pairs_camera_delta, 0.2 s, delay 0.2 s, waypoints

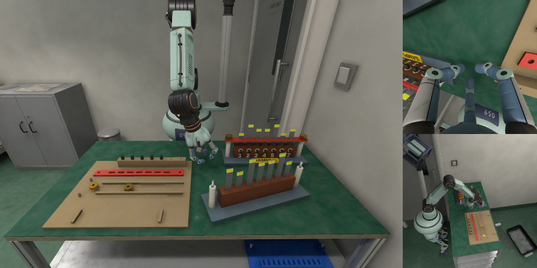R 19 92 732, 31 77 56, -88 0 48, 23, tips 0 -20 147, 17 10 146, -17 10 146. Base. Camera 493, 0 -88 -47

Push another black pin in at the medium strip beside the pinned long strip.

position x=-69 y=-17 z=+0 rotation rx=+15.3 ry=-4.7 rz=+5.3 grip=-1 index index_x=+0 index_y=+0 index_z=+0 middle middle_x=+0 middle_y=+0 middle_z=+0 | base forward=+0 left=+0 turn_left=+0.0
